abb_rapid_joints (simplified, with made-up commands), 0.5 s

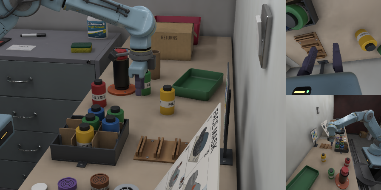R joints -9 42 11 72 -30 79 -1, 652 154 140, 0 0 -100, 1 100 0, 40. Torso joints 440. Camera 864 -1003 643, -16 90 -41, 99 17 -1
MoveAbsJ [-8.7,42.3,10.9,72.0,-30.5,78.6,-1.4], v10, fine, tool0;
g_MoveTo 39.5;
Set_torso [440.5];

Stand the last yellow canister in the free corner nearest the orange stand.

MoveAbsJ [-18.1,56.1,8.4,43.5,-36.6,96.6,-4.6], v300, fine, tool0;
